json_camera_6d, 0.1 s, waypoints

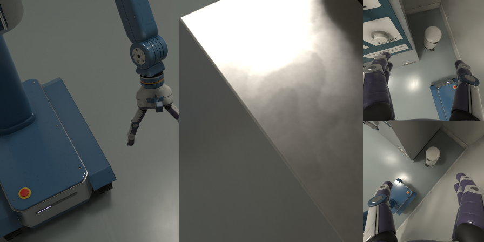R -535 67 1291, 44 58 69, -30 81 -50, 126, tips 0 -75 146, 12 74 147, -12 74 147. L -59 39 1575, 9 89 45, -98 15 -10, 126, tips 0 75 145, 12 -74 147, -12 -74 147. Camera 2439, 0 -51 -86
{"right": {"position": [-0.535, 0.067, 1.291], "rotation": [0.848, -0.011, -0.531, -0.300, 0.815, -0.496], "gripper": 0.126, "thumb": [0.000, -0.075, 0.146], "index": [0.012, 0.074, 0.147], "middle": [-0.012, 0.074, 0.147]}, "left": {"position": [-0.059, 0.039, 1.575], "rotation": [0.159, 0.434, -0.887, -0.983, 0.150, -0.103], "gripper": 0.126, "thumb": [0.000, 0.075, 0.145], "index": [0.012, -0.074, 0.147], "middle": [-0.012, -0.074, 0.147]}}

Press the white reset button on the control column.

{"right": {"position": [-0.535, 0.067, 1.290], "rotation": [0.847, -0.012, -0.531, -0.300, 0.815, -0.496], "gripper": 0.126, "thumb": [0.000, -0.075, 0.146], "index": [0.012, 0.074, 0.147], "middle": [-0.012, 0.074, 0.147]}, "left": {"position": [-0.052, 0.048, 1.576], "rotation": [0.196, 0.440, -0.877, -0.973, 0.196, -0.119], "gripper": 0.126, "thumb": [0.000, 0.075, 0.145], "index": [0.012, -0.074, 0.147], "middle": [-0.012, -0.074, 0.147]}}
